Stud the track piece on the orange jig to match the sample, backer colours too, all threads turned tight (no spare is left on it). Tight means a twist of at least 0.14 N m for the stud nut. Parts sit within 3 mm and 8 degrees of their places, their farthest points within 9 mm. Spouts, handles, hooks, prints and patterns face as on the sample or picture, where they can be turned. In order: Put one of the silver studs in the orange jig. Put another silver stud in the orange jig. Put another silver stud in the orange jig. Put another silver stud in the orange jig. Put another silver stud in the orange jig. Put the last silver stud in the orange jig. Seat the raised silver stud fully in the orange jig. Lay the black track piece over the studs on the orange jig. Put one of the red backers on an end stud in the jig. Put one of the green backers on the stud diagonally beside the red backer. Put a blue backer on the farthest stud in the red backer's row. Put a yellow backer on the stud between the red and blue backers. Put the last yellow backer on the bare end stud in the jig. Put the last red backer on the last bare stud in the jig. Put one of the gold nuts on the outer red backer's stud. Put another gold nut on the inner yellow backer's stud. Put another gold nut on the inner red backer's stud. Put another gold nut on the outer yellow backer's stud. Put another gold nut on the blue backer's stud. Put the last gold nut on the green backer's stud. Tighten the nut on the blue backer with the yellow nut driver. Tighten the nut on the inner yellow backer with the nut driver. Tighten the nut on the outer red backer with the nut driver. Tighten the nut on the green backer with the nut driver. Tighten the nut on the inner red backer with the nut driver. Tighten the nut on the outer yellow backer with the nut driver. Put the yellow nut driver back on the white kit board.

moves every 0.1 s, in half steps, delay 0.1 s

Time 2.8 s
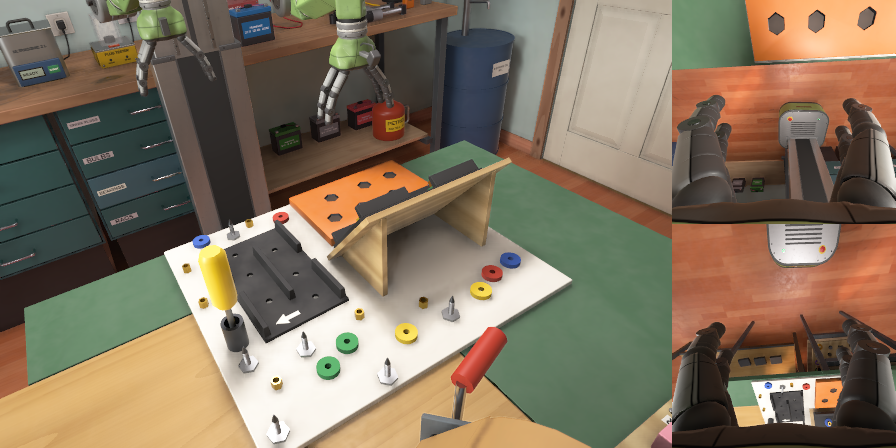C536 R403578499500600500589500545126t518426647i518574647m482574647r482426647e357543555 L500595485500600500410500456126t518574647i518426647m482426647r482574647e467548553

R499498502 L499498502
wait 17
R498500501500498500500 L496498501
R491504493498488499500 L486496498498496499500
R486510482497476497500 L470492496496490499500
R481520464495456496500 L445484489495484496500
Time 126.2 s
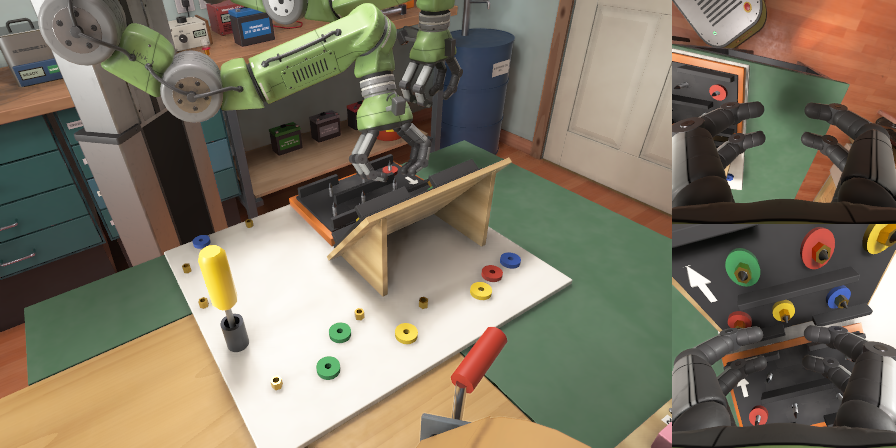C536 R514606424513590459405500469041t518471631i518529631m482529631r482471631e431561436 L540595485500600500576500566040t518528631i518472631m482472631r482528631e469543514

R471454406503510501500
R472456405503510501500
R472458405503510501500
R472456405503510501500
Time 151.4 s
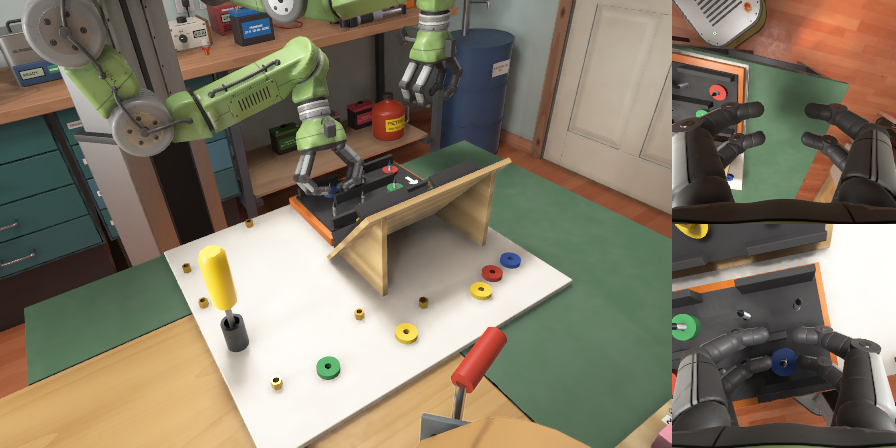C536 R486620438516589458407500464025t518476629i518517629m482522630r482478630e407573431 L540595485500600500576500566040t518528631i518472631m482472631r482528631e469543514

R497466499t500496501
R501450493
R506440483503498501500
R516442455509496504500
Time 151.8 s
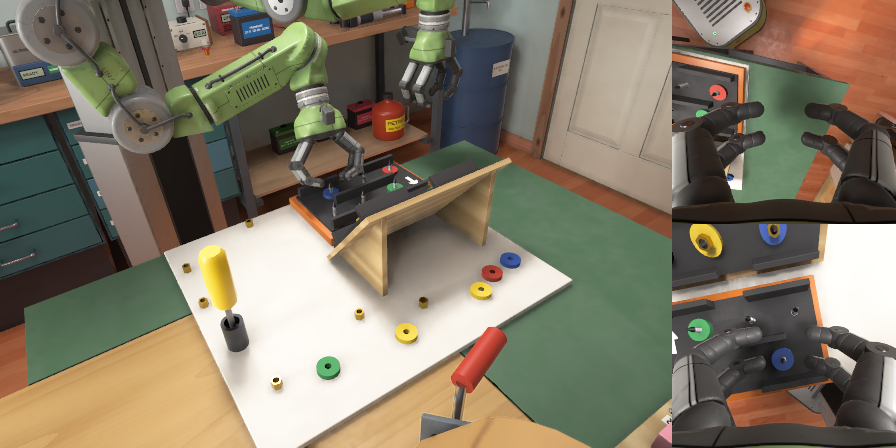C536 R487612437516589458407500464043t518471631i518529630m482530630r482471631e408571431 L540595485500600500576500566040t518528631i518472631m482472631r482528631e469543514

R525446426516494507500
R531452407518492508500
R534456401518492508500
R535456398518492508500
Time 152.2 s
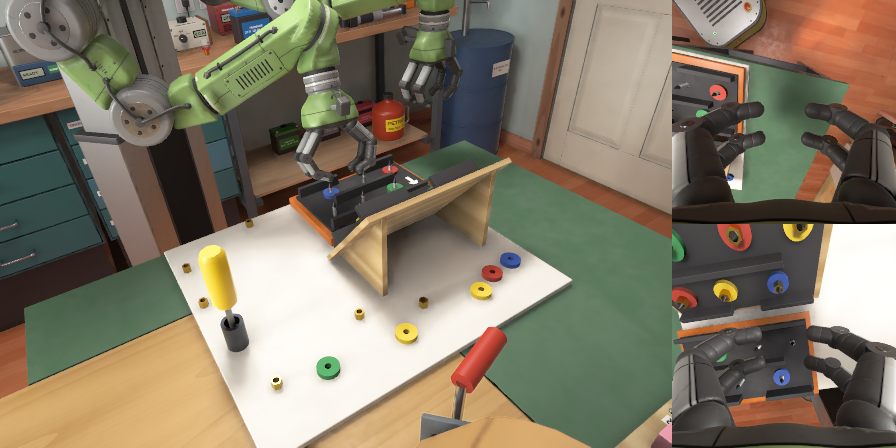C536 R492602422513594470409500459043t518471631i518530630m482530630r482470631e411569432 L540595485500600500576500566040t518528631i518472631m482472631r482528631e469543514

R534456401518492508500
R532456402518490508500
R534456401517490509500
R534456401517492509500
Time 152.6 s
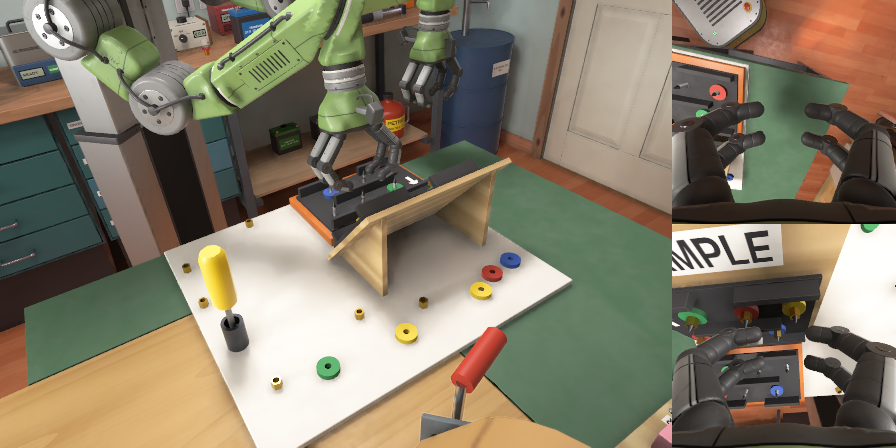C536 R499593401508598484411500453043t518471631i518530630m482530630r482470631e423563429 L540595485500600500576500566040t518528631i518472631m482472631r482528631e469543514

R536460400517492509500
R535470398518490511500
R532484397518490511500
R525514401518488511500
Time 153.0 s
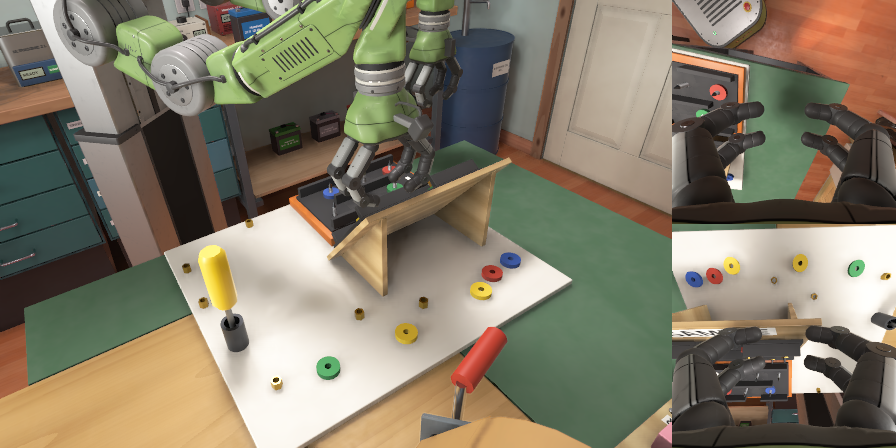C536 R507586380501600498415500448043t518471631i518530630m482530630r482470631e440551417 L540595484500600500576500566040t518528631i518472631m482472631r482528631e469543514

R519546411518488511500
R507576434515486510500
R496596456512486509500
R489608476508488507500
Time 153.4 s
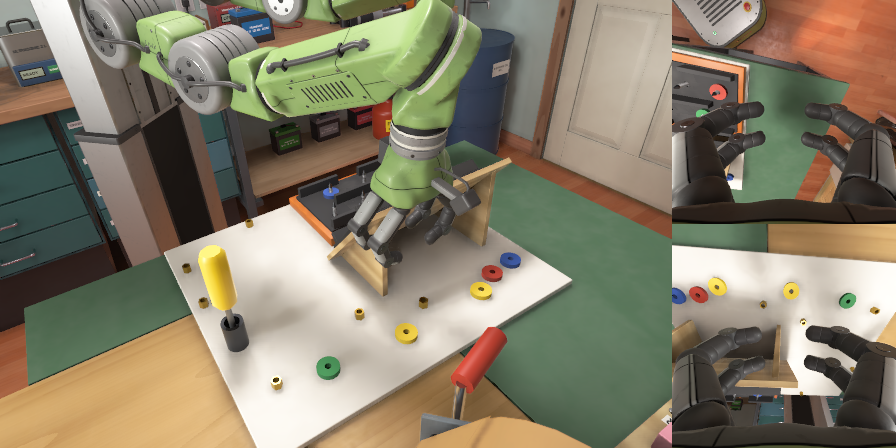C536 R510597363491599511420500440043t518471631i518530630m482530630r482470631e452545402 L540595484500600500576500566040t518528631i518472631m482472631r482528631e469543514

R486608487506490503500
R487602498504492503500e506508490 Le503502498
R489590501501494502500
R496566505
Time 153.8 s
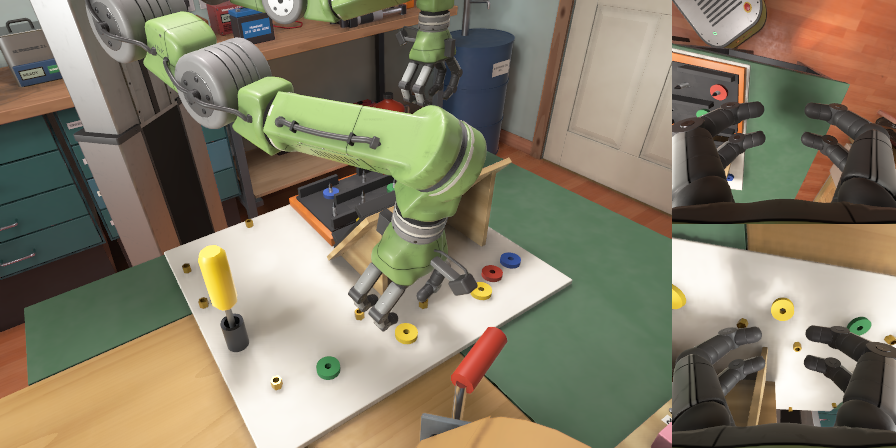C536 R508618360486598516424500435043t518471631i518530630m482530630r482470631e455548397 L540595484500600500575500566040t518528631i518472631m482472631r482528631e469543514

R497544506
R498520505
R497508504
hold
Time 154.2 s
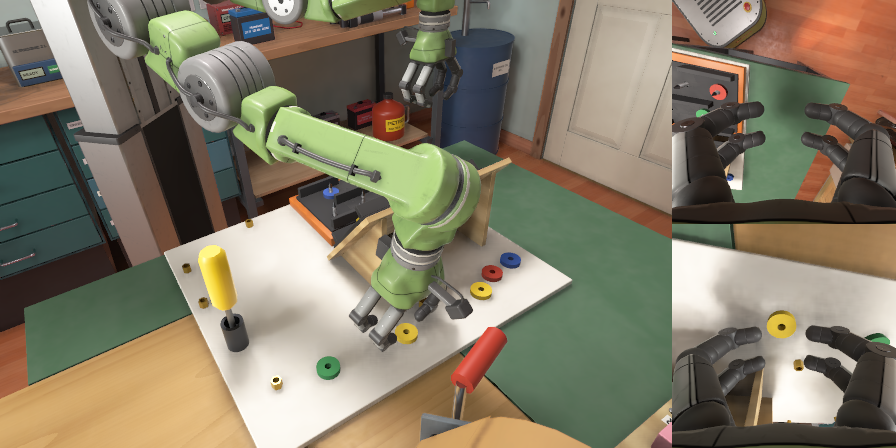C536 R507626360486598516425500434043t518471631i518530630m482530630r482470631e456549397 L540595484500600500575500566040t518528631i518472631m482472631r482528631e469543514

hold
R499498503500500500500
hold
hold
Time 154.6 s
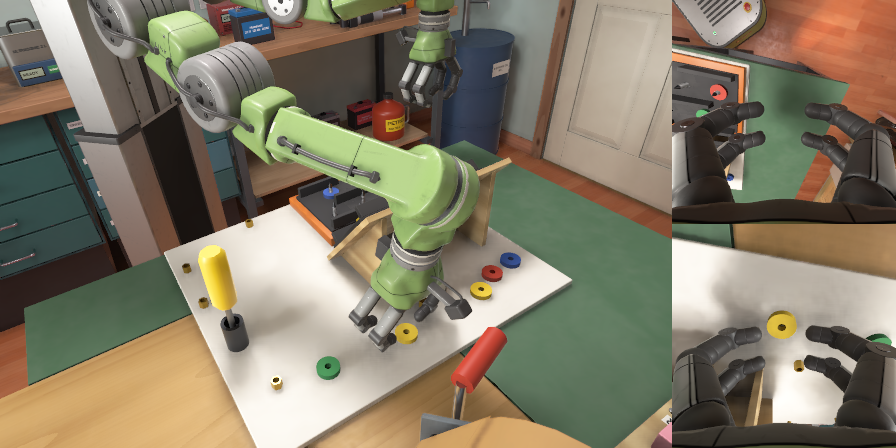C536 R507627360486598516424500434043t518471631i518530630m482530630r482470631e456549397 L540595484500600500576500566040t518528631i518472631m482472631r482528631e469543514

hold
hold
hold
R497496504
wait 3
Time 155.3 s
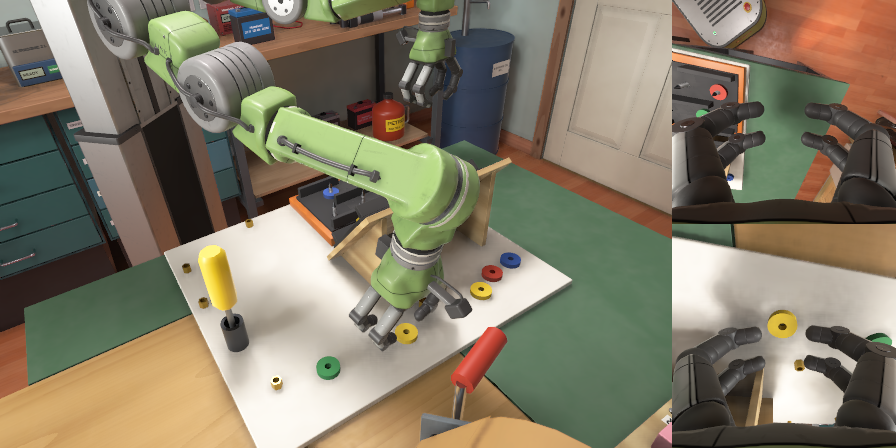C536 R507626360486598516425500434043t518471631i518530630m482530630r482470631e456550397 L540595484500600500576500566040t518528631i518472631m482472631r482528631e469543514

R499508503t500508500i500495500m500495500r500506500
R497516504t500514500i500489500m500489500r500511500
R497514504i500488500m500488500r500512500
R497508504t500508500i500489500m500488500r500511500
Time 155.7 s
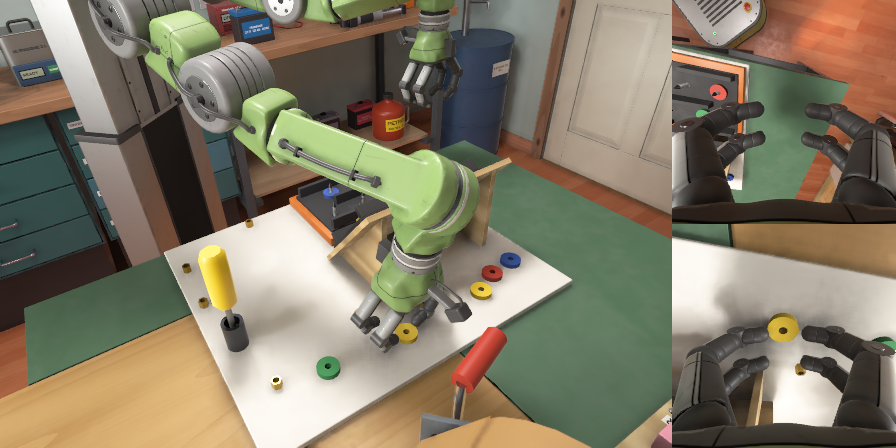C536 R507629361486598516424500434027t518480631i518523631m482523630r482477631e456550397 L540595484500600500576500566040t518528631i518472631m482472631r482528631e469543514

Rt500495499i500498499m500501500r500500499
R497506502t500497498i500495497m500500499r500500498
Rt500498498i500494496m500500498r500500498
Rt500503498i500494498m500496498r500504498
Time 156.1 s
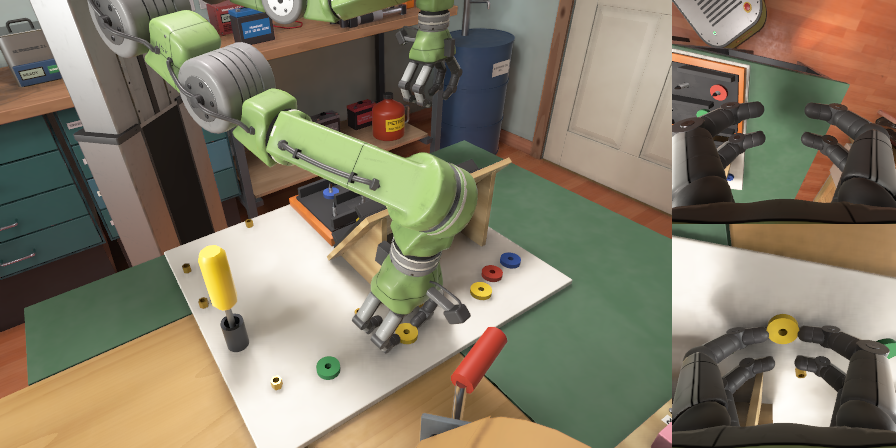C536 R507629361487598515424500434027t518478630i518521630m482519630r482482629e456550397 L540595484500600500576500566040t518528631i518472631m482472631r482528631e469543514

Rt500505499i500494499m500496498r500505499
hold
Rt500505499i500493499m500497499r500503499
Rm500498500r500502500
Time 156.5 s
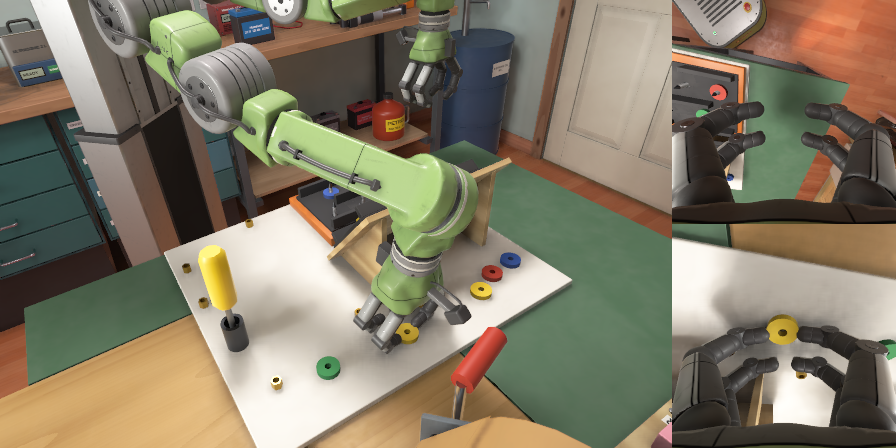C536 R508629361487598515424500434026t518479630i518520630m482515628r482487628e456550397 L540595484500600500576500566040t518528631i518472631m482472631r482528631e469543514

R497496502t500504499
R497490502
R497484502
R498480501
R497484504
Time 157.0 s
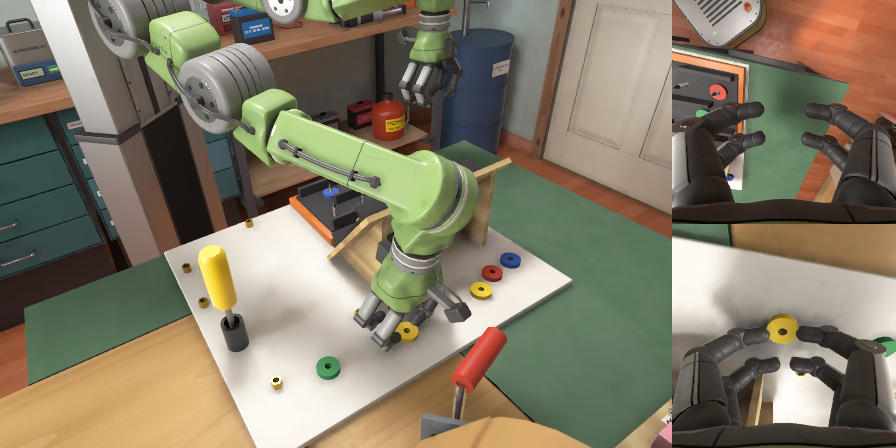C536 R507628361486598516424500434026t518479630i518520631m482513628r482488628e456550397 L540595484500600500576500566040t518528631i518472631m482472631r482528631e469543514

hold
hold
hold
R500484500
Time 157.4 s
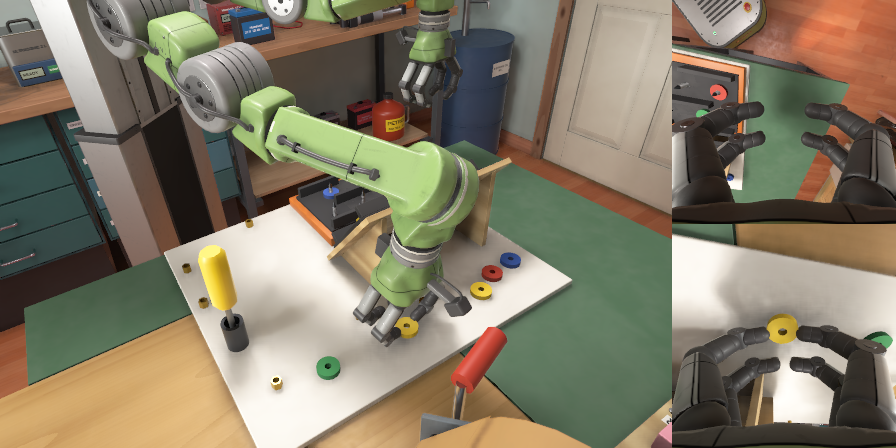C536 R507626361486598516425500434026t518479630i518520631m482513628r482488628e455550397 L540595484500600500576500566040t518528631i518472631m482472631r482528631e469543514

R501466502
R505440504
R508418507
R518402511
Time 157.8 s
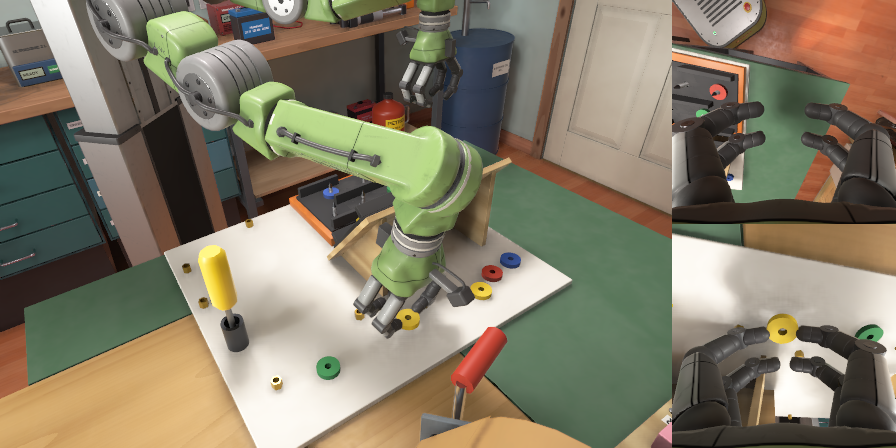C536 R508620361486598516424500435026t518479630i518520631m482513628r482488628e455549398 L540595484500600500576500566040t518528631i518472631m482472631r482528631e469543514

R521398518
R522400531501502502500
R517404543
R510416563
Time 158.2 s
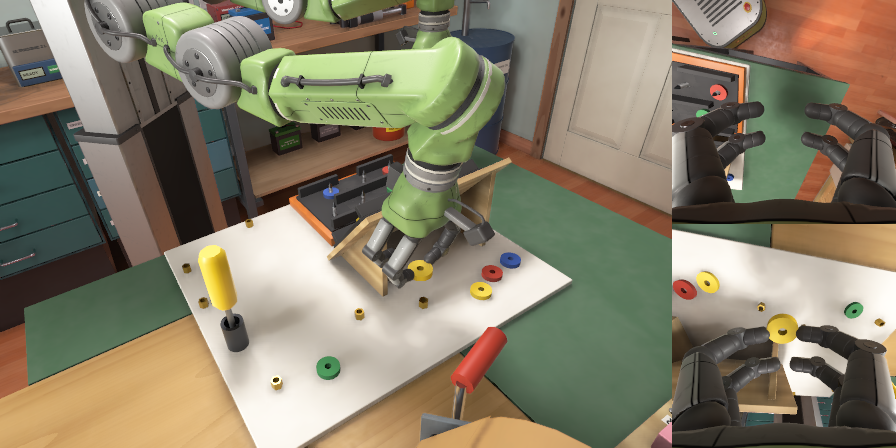C536 R512599364487598515424500435026t518479630i518520631m482513628r482488628e457541399 L540595484500600500576500566040t518528631i518472631m482472631r482528631e469543514

R499432581
R488456598
R482478604
R479502606
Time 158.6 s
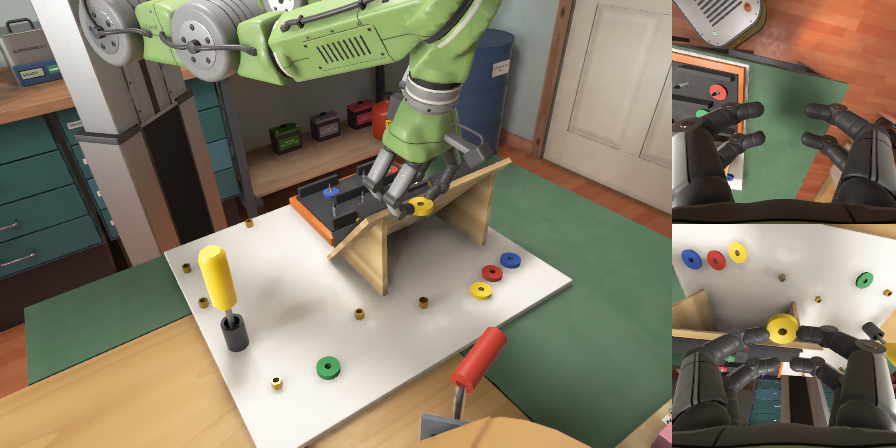C536 R513585380487598515424500435026t518479630i518520631m482513628r482488628e454536408 L540595484500600500576500566040t518528631i518472631m482472631r482528631e469543514

R479516606
R479528606
R480532603
R478536600
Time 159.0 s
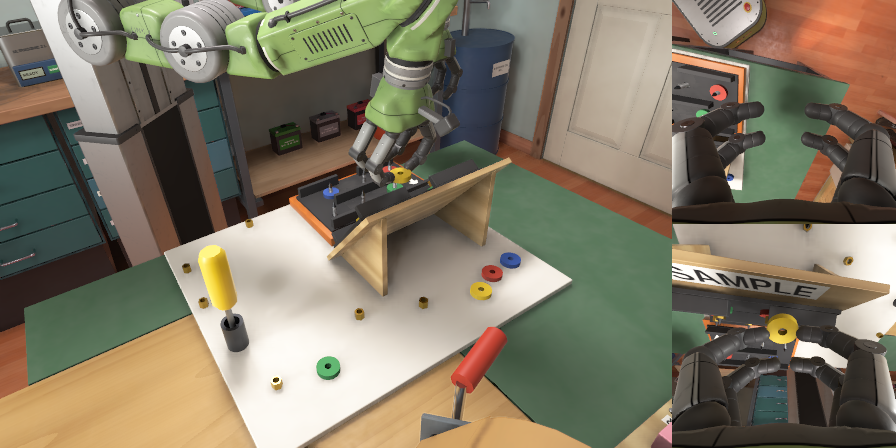C536 R509587402487598515424500435026t518479630i518520631m482513628r482488628e446540419 L540595485500600500576500566040t518528631i518472631m482472631r482528631e469543514

R478538600
R479538599
R479538599
R481538598
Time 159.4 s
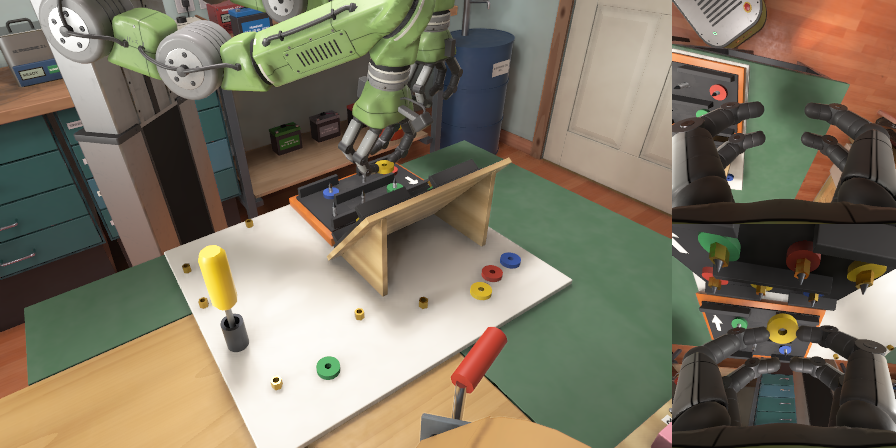C536 R505595422486598515424500435025t518479630i518520631m482513628r482488628e439549427 L540595485500600500576500566040t518528631i518472631m482472631r482528631e469543514

R481538598
R481536598
R481538593
R482540583
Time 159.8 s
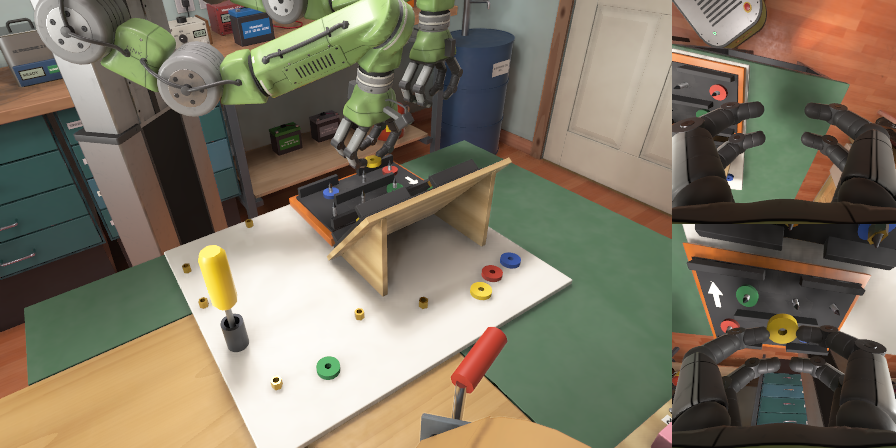C536 R501604443486598515424499435025t518479630i518520631m482513628r482488628e434558433 L540595485500600500576500566040t518528631i518472631m482472631r482528631e469543514

R484540566502498499500
R490532540i500492496
R495524516
R497514504
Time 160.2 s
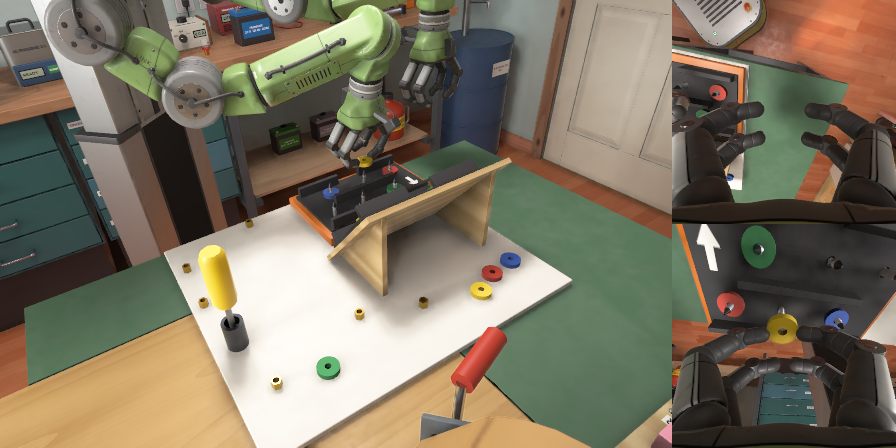C536 R498612457486598515425499434025t518479631i518520631m482513628r482488628e432564436 L540595485500600500576500566040t518528631i518472631m482472631r482528631e469543514

R497508499
hold
hold
hold
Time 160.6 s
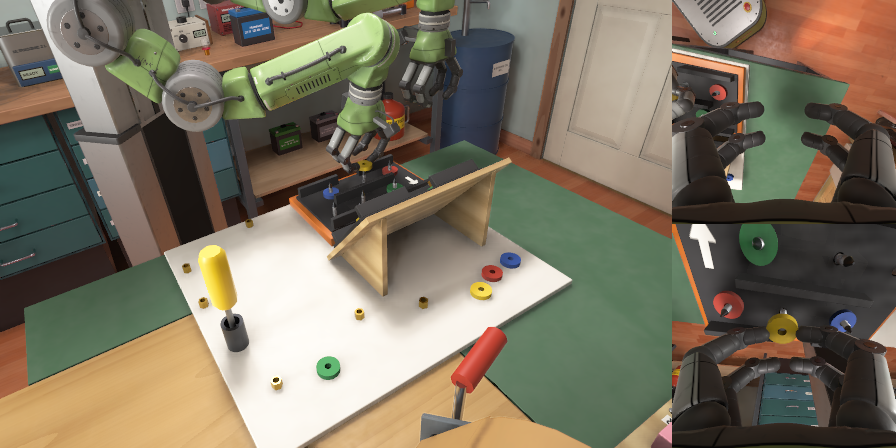C536 R498614458486598516424500434025t518478631i518520630m482513628r482488628e432565436 L540595485500600500576500566040t518528631i518472631m482472631r482528631e469543514

hold
hold
R499500498
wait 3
R496508500
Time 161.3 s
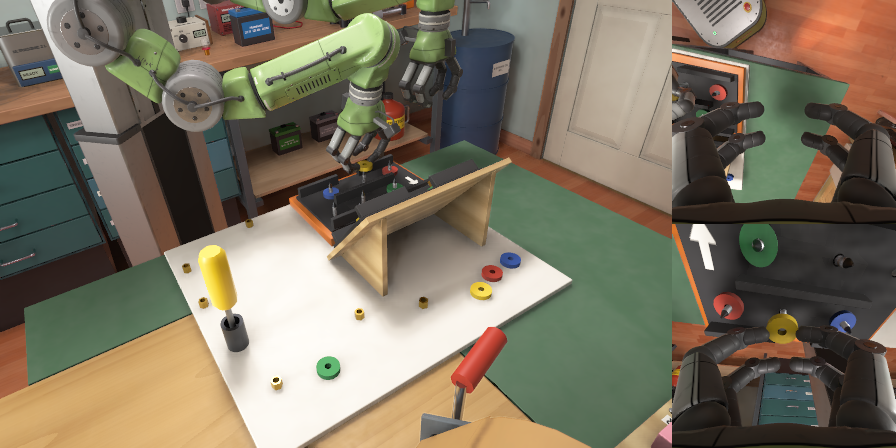C536 R499614458486598516424500434025t518478631i518520630m482513628r482488628e432565436 L540595485500600500576500566040t518528631i518472631m482472631r482528631e469543514

R494518501
R496524500
R498522501
R498522501
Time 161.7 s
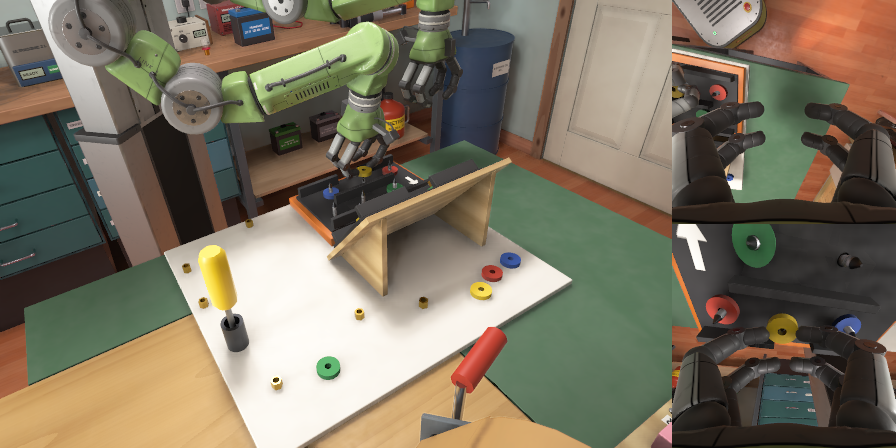C536 R498618458486598516424500434025t518478631i518520630m482513628r482488628e431566436 L540595485500600500576500566040t518528631i518472631m482472631r482528631e469543514

R498520501
R497512499
Ri500494497
hold
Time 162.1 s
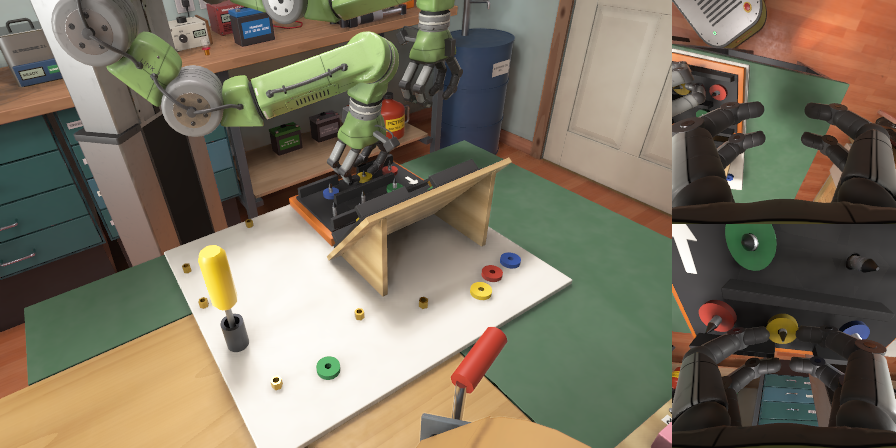C536 R498621458486598516424500434025t518478631i518520630m482513628r482488627e431567436 L540595485500600500576500566040t518528631i518472631m482472631r482528631e469543514

hold
R497500499t500502499i500497499
R499498498t500499500i500499500r500500501
R499496498i500501500m500501500r500499500
R497494499t500498500i500501500m500502500r500498500
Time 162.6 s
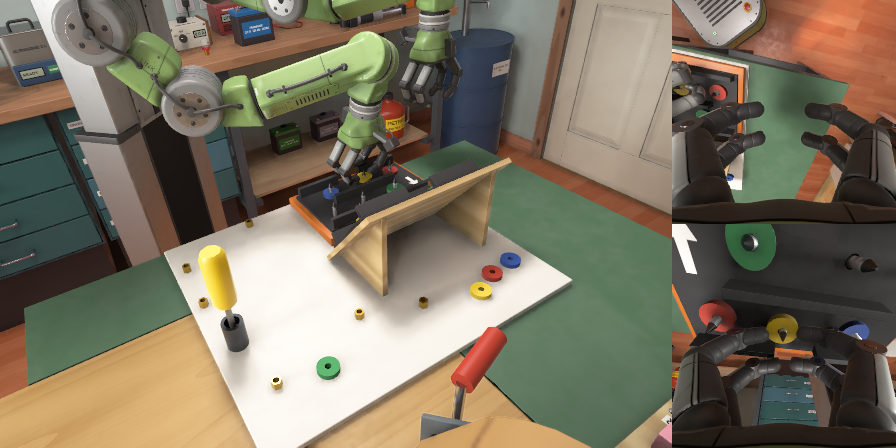C536 R498621458486598516424500434027t518477631i518520631m482513628r482488627e431567436 L540595485500600500576500566040t518528631i518472631m482472631r482528631e469543514

R498482501t500498500i500502500m500503500r500497500
R499466498t500497500i500503500m500504500r500496500
R502450492499502498500t500493501i500508500m500511502r500488502
R509442479497506499500i500508500m500512502r500486502
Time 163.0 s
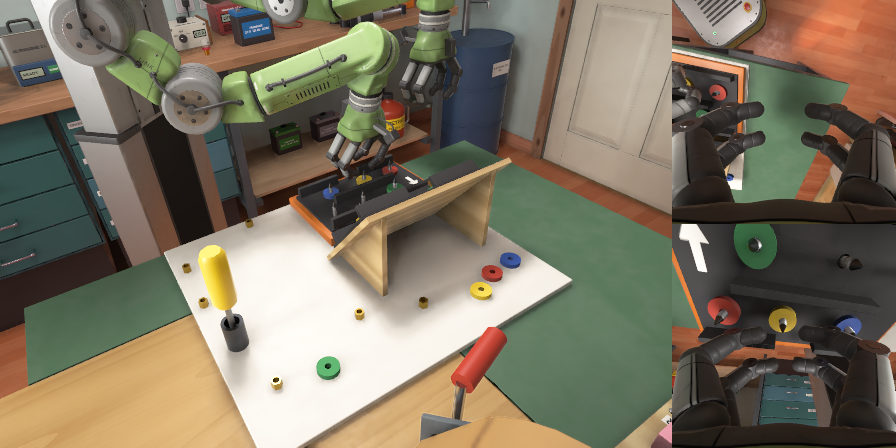C536 R498616457487598516424500435033t518475631i518523631m482517628r482485627e431566436 L540595485500600500576500566040t518528631i518472631m482472631r482528631e469543514

R524442452495514496500i500505500m500510502r500488502
R536450425492520493500t500499500m500506501
R543456409490524494500t500501499r500497501
R546460406488524495500e533468481 Le502502499
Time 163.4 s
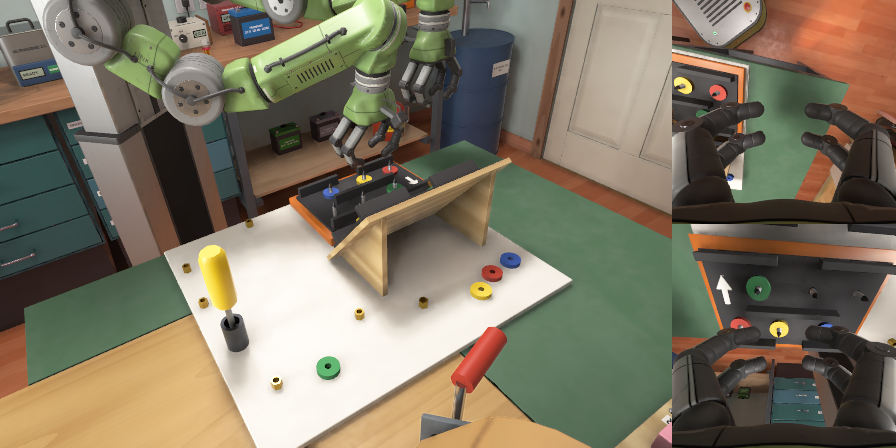C536 R504605446492599513418501443044t518469632i518529631m482528630r482472630e434562434 L540595485500600500576500566040t518528631i518472631m482472631r482528631e469543514

R546462406487526493500r500499501
R546462406487526493500
R544462407487526493500
R545458408487524493500
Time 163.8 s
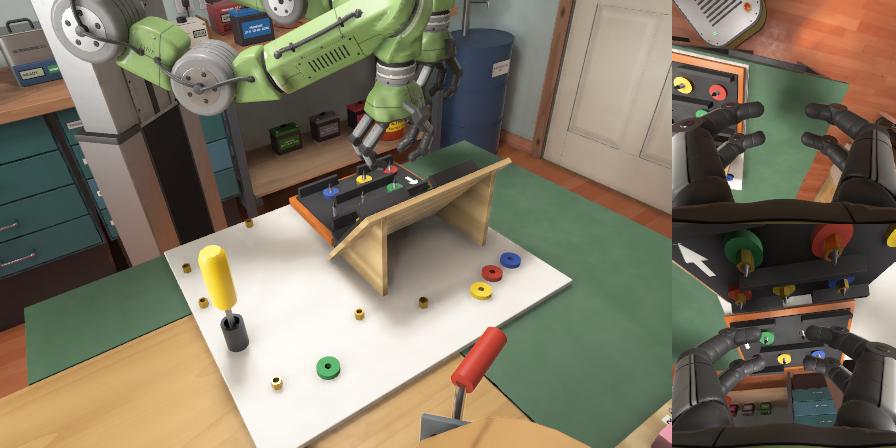C536 R515597425497600506408500460043t518470631i518529631m482529630r482471631e441556430 L540595485500600500576500566040t518528631i518472631m482472631r482528631e469543514

R545456408485524494500
R544456407486526496500
R546460406485528497500
R546468406485526497500
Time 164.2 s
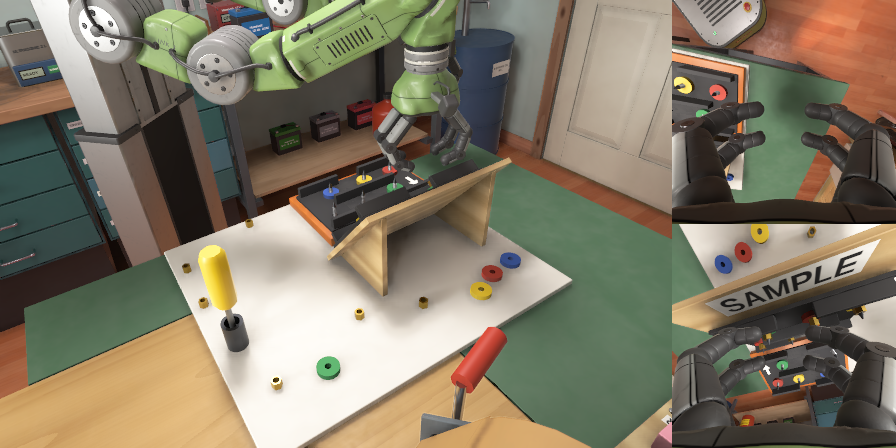C536 R525588405501600497402500478043t518470631i518529631m482529630r482471631e451550424 L540595485500600500576500566040t518528631i518472631m482472631r482528631e469543514

R548480405485526497500
R549496404485528497500
R549516406486528499500
R543536412486530499500
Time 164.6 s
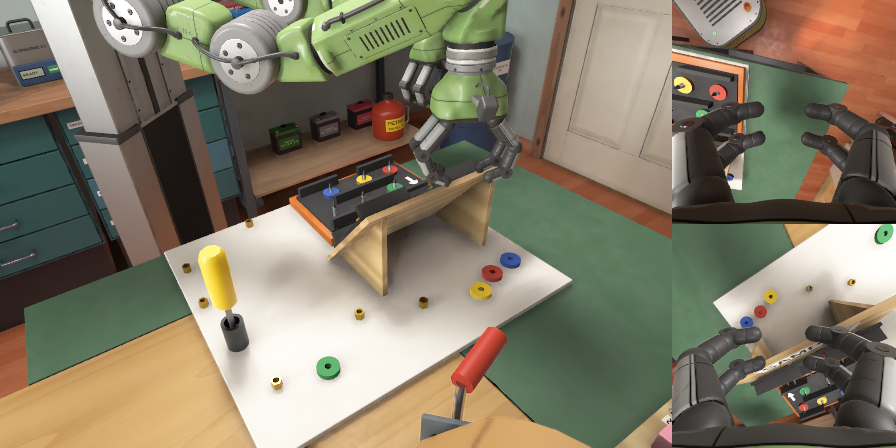C536 R535586384499599487400499498043t518470631i518529631m482529630r482471631e463544416 L540595484500600500576500566040t518528631i518472631m482472631r482528631e469543514

R531560428481534499500
R518580451479538500500
R504588479479534500500
R494584501484526500500
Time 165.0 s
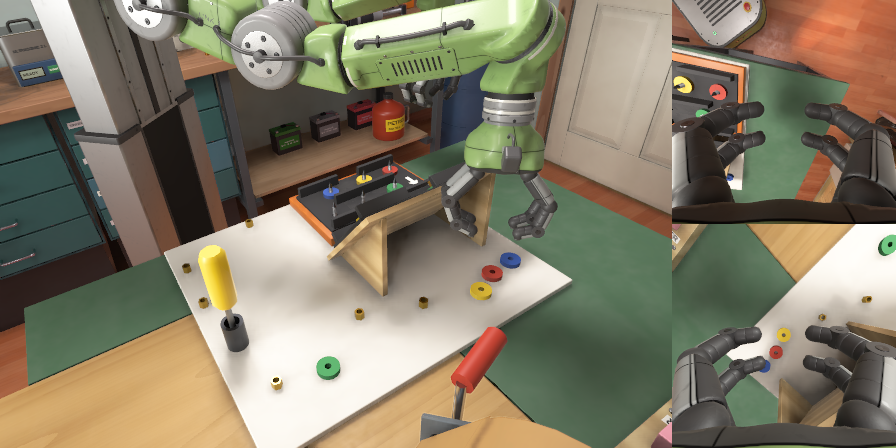C536 R541599370493597476403499523043t518470631i518529631m482529630r482471631e472541411 L540595484500600500576500566040t518528631i518472631m482472631r482528631e469543514

R491564509490516499500
R495542507
R496522505
R495508503500500500500
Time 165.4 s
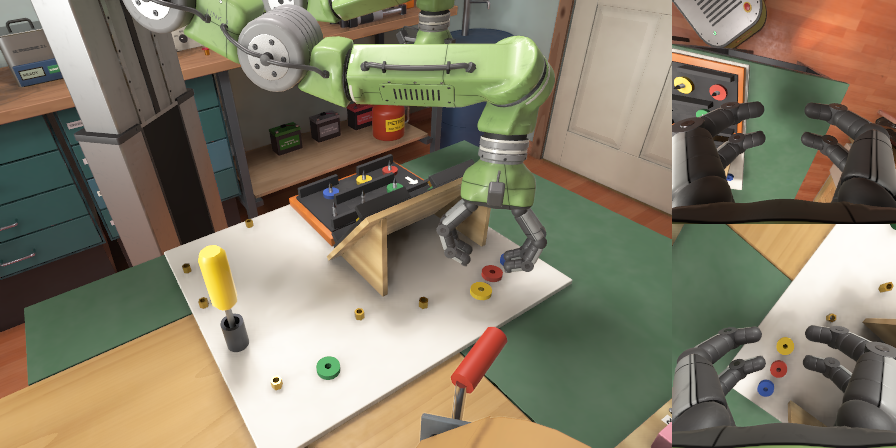C536 R540611371490595471406500533043t518470631i518529631m482529630r482471631e473542412 L540595485500600500576500566040t518528631i518472631m482472631r482528631e469543514

R498500501
hold
hold
hold
hold
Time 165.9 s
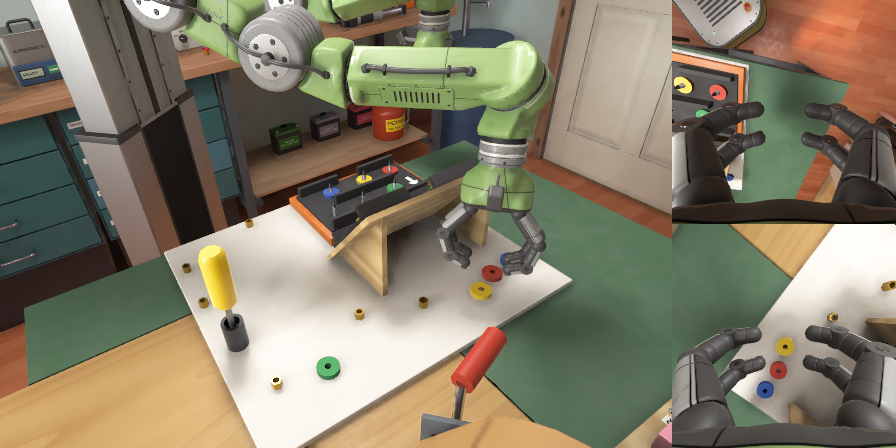C536 R541612371490595471406500533043t518470631i518529631m482529630r482471631e473542412 L540595484500600500576500566040t518528631i518472631m482472631r482528631e469543514

hold
R495498503
R495496503
hold
hold
